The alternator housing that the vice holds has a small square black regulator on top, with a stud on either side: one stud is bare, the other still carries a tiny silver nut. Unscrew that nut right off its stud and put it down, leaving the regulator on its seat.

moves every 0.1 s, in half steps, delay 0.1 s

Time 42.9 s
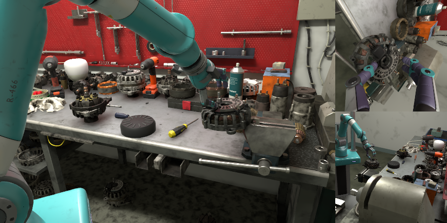C522 R533549401551571549545430555050t500464622i510528623m490528623e462485331

R531514516502498494500t500516499
Rt500518499
Rt500519499
Rt500520498
R532516516t500522498
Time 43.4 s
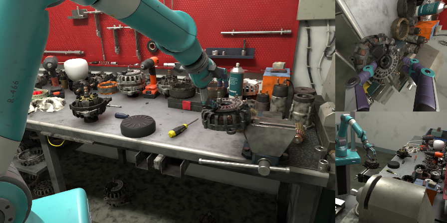C522 R533549401550572548546431556050t500464622i510528623m490528623e462485332

R538518518t500523498
R540518519t500524497
Rt500526497
R535518521t500527496
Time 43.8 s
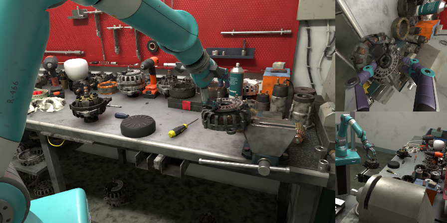C522 R534549401549573548547431556051t500463622i510528623m490528623e463485332

Rt500528496
Rt500530495
Rt500530495
Rt500531495
hold
Rt500531494
hold
Rt500531494
R535516519506502489500
R534514517507514488500
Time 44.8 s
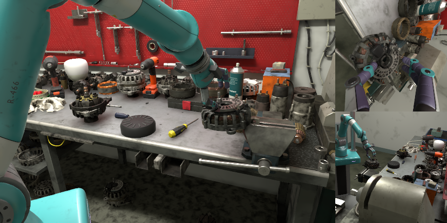C522 R533549400550573547548432555049t500465622i510528623m490528623e463485332

R531512514507524488500t500531493
R533512514507530488500
R536510513509534488500
R538506514509536488500t500528494
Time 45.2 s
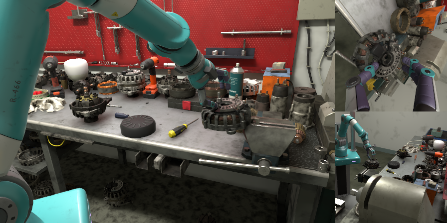C522 R533550399561571535557430543046t500468621i510528623m490528623e460485334

R538504514508538490500
R538504514508538490500
R536506513509538488500
R536506513507538488500t500528494
